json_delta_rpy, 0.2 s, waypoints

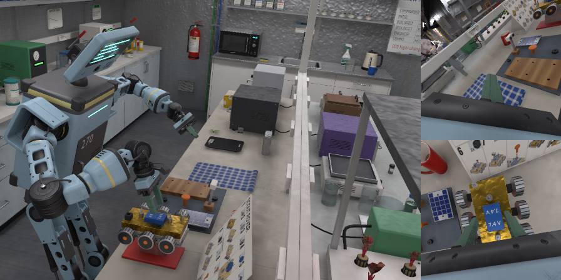R 476 -295 200, 35 0 -94, -1 -100 0, 57. L 447 386 212, 73 -61 -31, -63 -43 -64, 0. Base. Camera 846 -1487 953, -16 92 -37, 98 20 9

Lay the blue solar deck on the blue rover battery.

{"right": {"position": {"x": 12.9, "y": 33.0, "z": 20.2}, "rotation": {"roll": -0.2, "pitch": 2.9, "yaw": 0.0}, "grip": 0.62}, "left": {"position": {"x": -0.1, "y": 0.3, "z": -0.7}}, "base": {"forward": 0.0, "left": -0.1, "turn_left": 0.0}}
